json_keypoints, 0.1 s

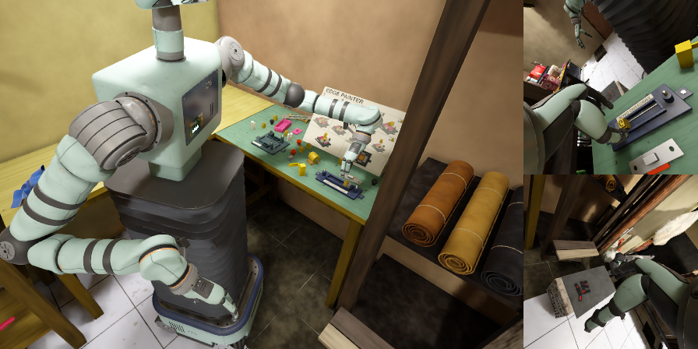R 242 -321 65, 0 0 -100, 100 0 0, 81, tips 13 -10 103, 18 89 104, 3 90 105. L 493 273 76, 1 1 -100, 29 96 1, 28, tips 13 -11 104, 13 -67 105, 5 -37 61. Base. Camera 439 -581 725, -23 73 -64, 95 30 0
{"right": {"points": [242.5, -321.4, 185.3, 191.6, -321.2, 65.5, 292.2, -321.2, 65.1], "thumb": [12.6, -10.3, 103.3], "index": [17.8, 89.0, 104.3], "middle": [3.4, 89.6, 105.3]}, "left": {"points": [491.5, 272.7, 195.9, 500.0, 296.4, 76.1, 486.0, 250.3, 75.7], "thumb": [12.6, -11.2, 104.2], "index": [13.1, -67.4, 105.3], "middle": [5.4, -36.6, 61.4]}, "base": [0.0, 0.0, 0.000]}

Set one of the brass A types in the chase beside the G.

{"right": {"points": [242.0, -320.8, 185.6, 191.3, -320.8, 65.8, 291.9, -320.8, 65.5]}, "left": {"points": [468.9, 296.8, 206.9, 472.6, 320.7, 87.0, 467.8, 272.7, 86.9], "thumb": [12.6, -11.1, 104.2], "index": [13.0, -67.6, 105.3], "middle": [5.4, -36.2, 62.3]}}
